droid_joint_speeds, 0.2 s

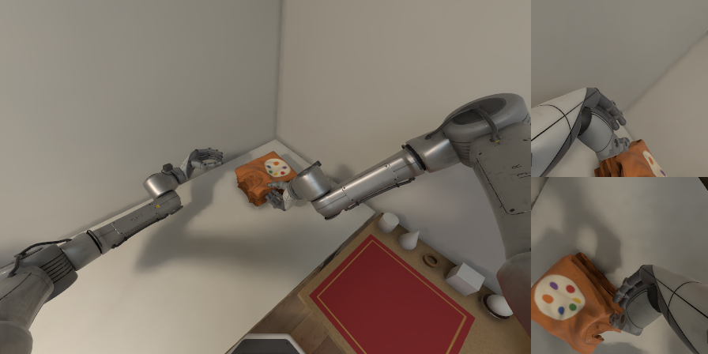R joints 83 44 -118 113 20 -32 -94, 624 -22 95, 66 68 -34, -23 -24 -94, 19, tips 16 33 134, 25 68 135, 6 68 135, -11 68 131. L joints 30 44 -49 80 20 15 114, 736 182 146, 20 -97 -14, -98 -19 -7, 22, tips 15 -31 134, 25 -69 135, 6 -70 135, -11 -70 132. Torso joints 752. Base. Head 0 46. Camera 137 1 671, 69 0 -72, 0 -100 0

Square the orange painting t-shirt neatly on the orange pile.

[0.06, 0.04, -0.06, 0.20, 0.09, -0.19, 0.10, 0.82, 0.000, 0.000, 0.000, 0.000, 0.000, 0.000, 0.000, 0.000, 0.000, 0.000, 0.000, 0.000, 0.00, 0.00, 0.00, 0.00, 0.00, 0.00, 0.00, 0.79, 0.000, 0.000, 0.000, 0.000, 0.000, 0.000, 0.000, 0.000, 0.000, 0.000, 0.000, 0.000, 0.000, 0.000, 0.000, 0.00, 0.00, 0.00]
